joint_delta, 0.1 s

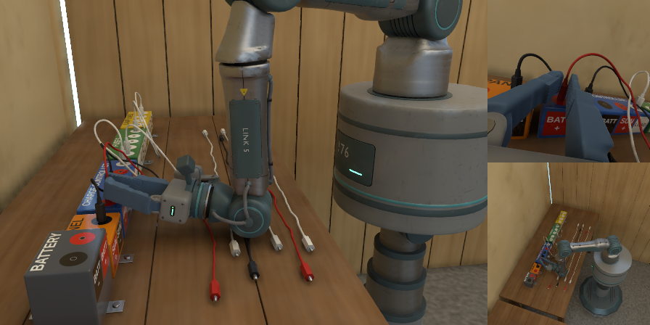R joints -17 78 105 -139 102 3, 663 27 873, 90 -40 17, -40 -92 -2, 11. Torso joints 229. Base. Camera 670 762 1160, -31 -89 -34, -95 33 0

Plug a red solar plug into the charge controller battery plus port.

R498503502500488497489 T499 B500500500
